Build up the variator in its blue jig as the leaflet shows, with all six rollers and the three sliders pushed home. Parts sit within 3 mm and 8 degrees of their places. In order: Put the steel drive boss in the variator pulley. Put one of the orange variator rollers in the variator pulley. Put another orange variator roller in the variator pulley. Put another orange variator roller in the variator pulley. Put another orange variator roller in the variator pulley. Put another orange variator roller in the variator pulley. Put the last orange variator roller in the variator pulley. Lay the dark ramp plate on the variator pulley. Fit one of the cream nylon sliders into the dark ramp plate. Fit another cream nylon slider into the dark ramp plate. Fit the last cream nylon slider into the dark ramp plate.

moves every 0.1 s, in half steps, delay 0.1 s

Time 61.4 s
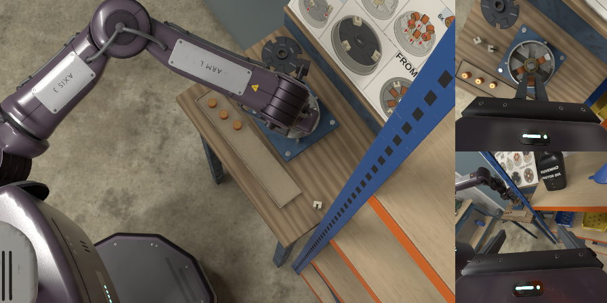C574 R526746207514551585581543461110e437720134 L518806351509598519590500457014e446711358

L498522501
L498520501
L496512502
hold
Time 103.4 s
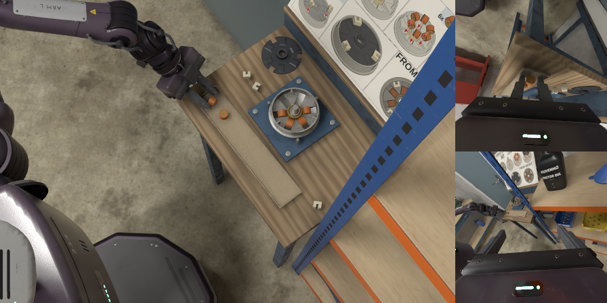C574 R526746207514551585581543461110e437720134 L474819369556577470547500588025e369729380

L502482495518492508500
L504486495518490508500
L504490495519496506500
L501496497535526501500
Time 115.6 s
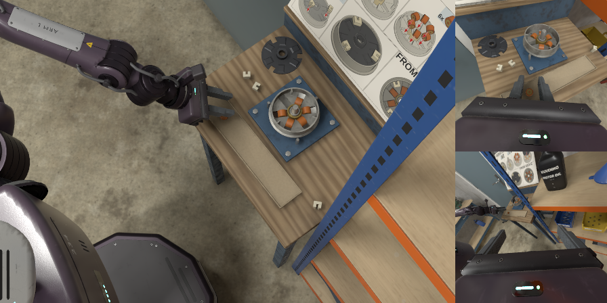C574 R526746207514551585582543461110e437720134 L485808361574567505509498400029e368728379

L487522498502510495500e493504495
L493516499e500504500
hold
hold
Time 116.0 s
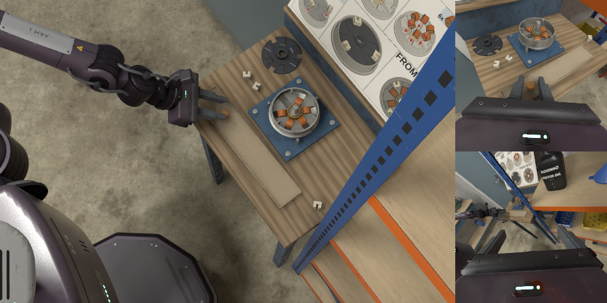C574 R526746207514551585581543461110e437720134 L482812360577564500501500400029e364730378

hold
hold
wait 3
L499498498
L501498497
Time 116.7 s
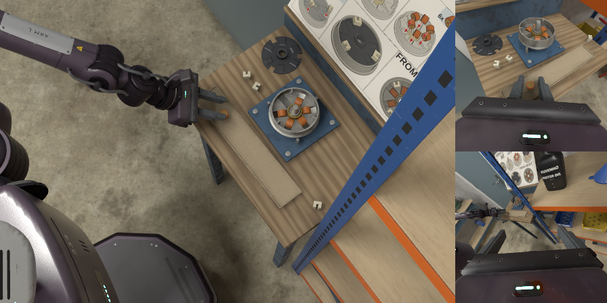C574 R526746207514551585581543461110e437720134 L482812360577564500501500400029e364730378

hold
hold
hold
L500514500
L500528500
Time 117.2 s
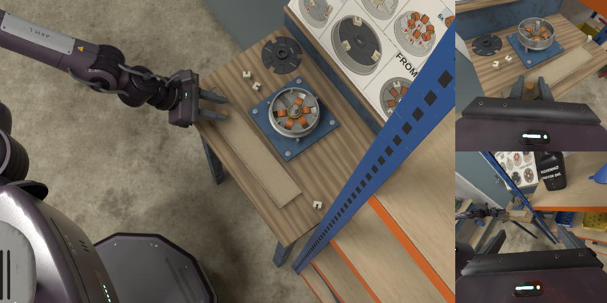C574 R526746207514551585581543461110e437720134 L482811360577564500501500400029e365730378

L499526498
L497518499
L497516499
L497514499500500500480
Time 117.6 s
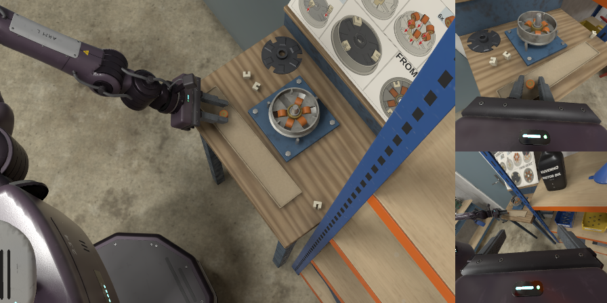C574 R526746207514551585581543461110e437720134 L483817360577564500501500400029e368731379

hold
L498502501
hold
L497500499
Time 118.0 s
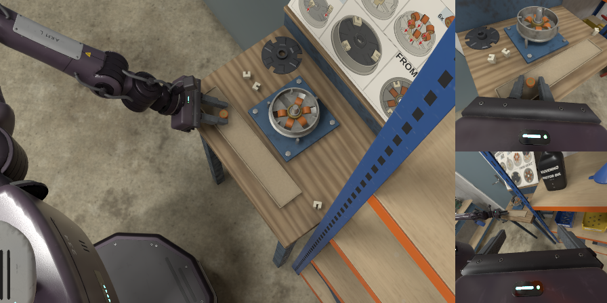C574 R526746207514551585581543461110e437720134 L483819360576564500501500400029e370731380

hold
hold
hold
hold
L498486501
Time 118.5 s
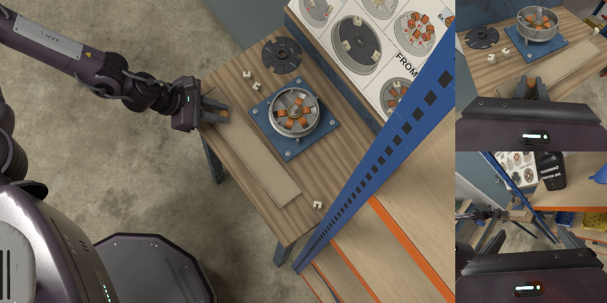C574 R526746207514551585581543461110e437720134 L483819360577564500501500400019e370731380

L497470504
L497462506500502500500
L497464506494498501500
L497478504464478506500
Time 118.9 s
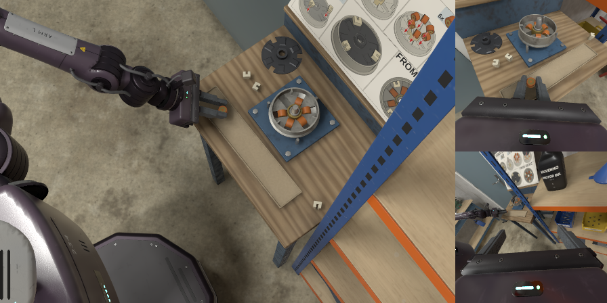C574 R526746207513551585581543461110e437720134 L482813361576565500500499400019e366730379

L498492501433456511500
L497500499419444515500
L497502499418442517500
L496502500420442521500
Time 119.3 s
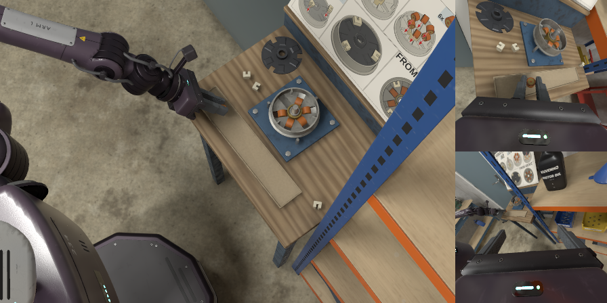C574 R526746207514551585581543461110e437720134 L482811361572569491534453418019e365729378

L496500500421440523500
L495498498425438525500
L495500498427438529500
L496500500428438530500
